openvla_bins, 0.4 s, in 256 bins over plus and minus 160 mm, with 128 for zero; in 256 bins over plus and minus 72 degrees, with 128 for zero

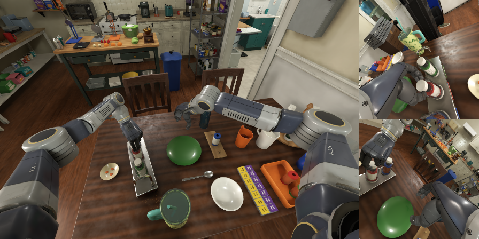R 16 16 670, 0 70 71, -58 -58 57, 56, tips 15 11 125, 24 82 126, 6 83 126, -10 40 66, -22 39 60. L -234 130 712, -1 70 71, -67 -53 52, 31, tips 15 -23 124, 26 -68 126, 10 -70 126, -10 -43 56, -22 -42 51. Base. Camera 778, 0 -70 -71

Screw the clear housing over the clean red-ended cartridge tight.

127 128 128 128 128 128 149 128 128 128 128 128 128 128 128 128 128 128 128 128 128 128 128 129 128 128 66 64 122 128 132 129 127 123 128 125 123 128 128 130 134 128 130 131 128 128 128
